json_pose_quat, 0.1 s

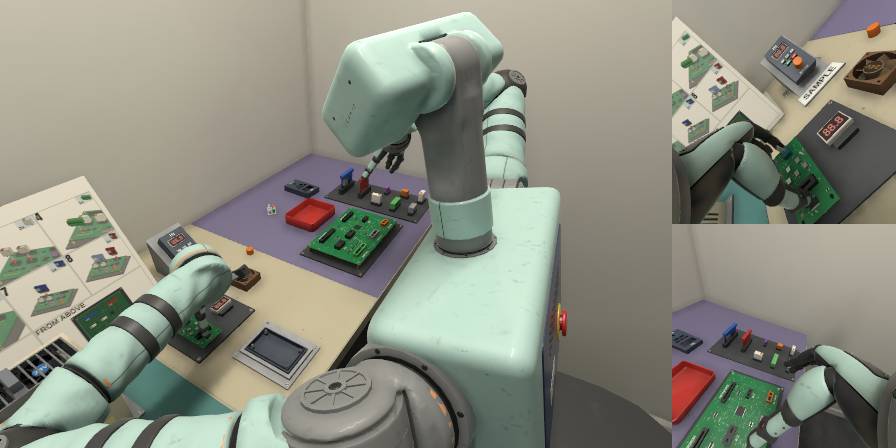R 363 -354 205, 46 3 -89, -20 -97 -13, 81, tips 13 -10 103, 18 89 104, 3 90 105. L 539 90 28, 0 0 -100, -100 2 0, 39, tips 12 -4 105, 13 -75 105, 5 -36 57. Base. Camera 48 362 564, 43 -72 -54, -86 -51 -2
{"right": {"position": [0.363, -0.354, 0.205], "rotation": [0.041, -0.966, 0.112, -0.231], "gripper": 0.081, "thumb": [0.013, -0.010, 0.103], "index": [0.018, 0.089, 0.104], "middle": [0.003, 0.090, 0.105]}, "left": {"position": [0.539, 0.090, 0.028], "rotation": [0.001, 0.702, -0.712, -0.002], "gripper": 0.039, "thumb": [0.012, -0.004, 0.105], "index": [0.013, -0.075, 0.105], "middle": [0.005, -0.036, 0.057]}, "base": [0.000, 0.000, 0.000]}

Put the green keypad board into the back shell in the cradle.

{"right": {"position": [0.363, -0.353, 0.205], "rotation": [0.041, -0.965, 0.112, -0.232]}, "left": {"gripper": 0.024, "thumb": [0.013, -0.017, 0.105], "index": [0.013, -0.062, 0.105], "middle": [0.005, -0.036, 0.056]}}
